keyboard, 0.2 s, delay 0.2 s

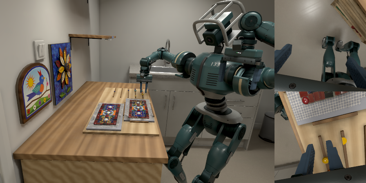R 65 381 1266, 0 100 -1, -100 0 -1, 24. L 373 142 647, 0 100 0, -55 0 84, 110. Base. Camera 449, 2 29 96, 100 -5 0

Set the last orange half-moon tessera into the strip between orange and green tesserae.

R> d1 f4 w35
